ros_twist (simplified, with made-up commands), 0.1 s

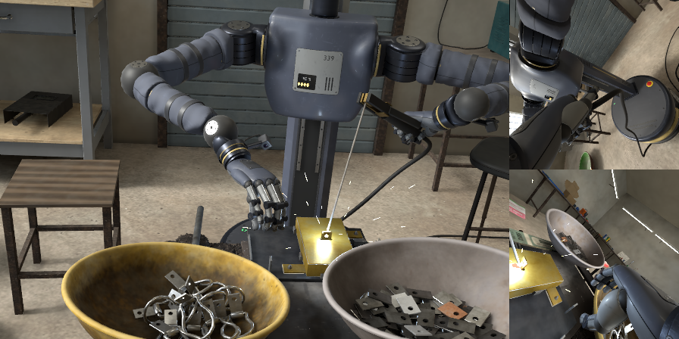R 661 -56 725, 41 22 -88, 60 66 45, 55, tips 15 12 124, 21 82 125, 4 82 125, -12 82 121, -28 85 109. L 298 236 764, 0 -42 -91, 92 35 -16, 0, tips 62 -97 80, 22 -42 62, 5 -44 81, -11 -35 71, -29 -46 76. Base. Camera 1660 26 1296, -90 -10 -42, -14 99 6

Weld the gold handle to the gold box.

right_twist: {linear: {x: 0.000, y: 0.000, z: 0.000}, angular: {x: 0.00, y: 0.00, z: 0.00}}
right_gripper: {position: 0.055}
right_thumb: {thumb_x: 0.000, thumb_y: 0.000, thumb_z: 0.000}
right_index: {index_x: 0.000, index_y: 0.000, index_z: 0.000}
right_middle: {middle_x: 0.000, middle_y: 0.000, middle_z: 0.000}
right_ring: {ring_x: 0.000, ring_y: 0.000, ring_z: 0.000}
right_little: {little_x: 0.000, little_y: 0.000, little_z: 0.000}
left_twist: {linear: {x: 0.007, y: 0.003, z: -0.005}, angular: {x: 0.00, y: 0.00, z: 0.00}}
left_gripper: {position: 0.000}
left_thumb: {thumb_x: 0.000, thumb_y: 0.000, thumb_z: 0.000}
left_index: {index_x: 0.000, index_y: 0.000, index_z: 0.000}
left_middle: {middle_x: 0.000, middle_y: 0.000, middle_z: 0.000}
left_ring: {ring_x: 0.000, ring_y: 0.000, ring_z: 0.000}
left_little: {little_x: 0.000, little_y: 0.000, little_z: 0.000}
cmd_vel: {linear: {x: 0.000, y: 0.000}, angular: {z: 0.00}}
